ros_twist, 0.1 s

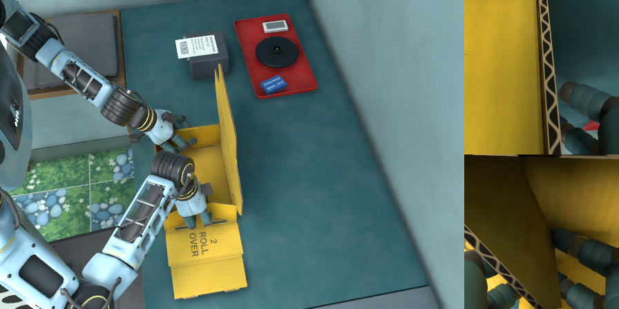R 398 -102 18, 19 0 -98, 6 100 1, 0, tips 18 -1 123, 19 14 127, -19 7 126, -19 -9 126. L 411 106 36, 63 -2 -78, 10 99 6, 3, tips 19 7 128, 19 -12 128, -19 -11 128, -19 8 129. Base. Camera 346 -615 1022, 14 54 -83, 97 -26 -1

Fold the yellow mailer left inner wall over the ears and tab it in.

right_twist: {linear: {x: 0.000, y: 0.000, z: 0.000}, angular: {x: 0.00, y: 0.00, z: 0.00}}
right_gripper: {position: 0.000}
right_thumb: {thumb_x: 0.000, thumb_y: 0.000, thumb_z: 0.000}
right_index: {index_x: 0.000, index_y: 0.000, index_z: 0.000}
right_middle: {middle_x: 0.000, middle_y: 0.000, middle_z: 0.000}
right_ring: {ring_x: 0.000, ring_y: 0.000, ring_z: 0.000}
left_twist: {linear: {x: -0.011, y: -0.007, z: 0.051}, angular: {x: -0.15, y: -0.01, z: -0.16}}
left_gripper: {position: 0.000}
left_thumb: {thumb_x: 0.000, thumb_y: 0.044, thumb_z: 0.027}
left_index: {index_x: 0.000, index_y: -0.080, index_z: 0.050}
left_middle: {middle_x: 0.000, middle_y: -0.076, middle_z: 0.049}
left_ring: {ring_x: 0.000, ring_y: 0.097, ring_z: 0.069}
cmd_vel: {linear: {x: 0.000, y: 0.000}, angular: {z: 0.00}}
